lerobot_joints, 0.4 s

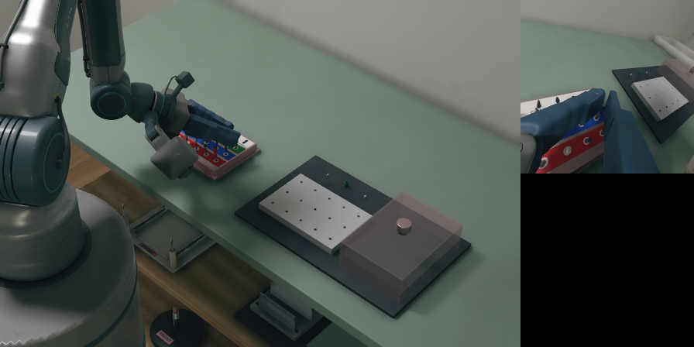R joints -27 48 133 -112 61 -2, 513 18 68, 64 -59 -50, -65 -76 6, 6. Torso joints 202. Camera -487 -834 1081, 60 47 -64, 62 -78 1
{"j1.pos": -26.8, "j2.pos": 48.5, "j3.pos": 133.0, "j4.pos": -111.6, "j5.pos": 60.8, "j6.pos": -2.3, "grip.pos": 7, "t1.pos": 202.4}

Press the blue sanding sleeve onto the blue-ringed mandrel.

{"j1.pos": -27.0, "j2.pos": 49.2, "j3.pos": 132.6, "j4.pos": -111.6, "j5.pos": 60.9, "j6.pos": -1.9, "grip.pos": 0, "t1.pos": 202.4}
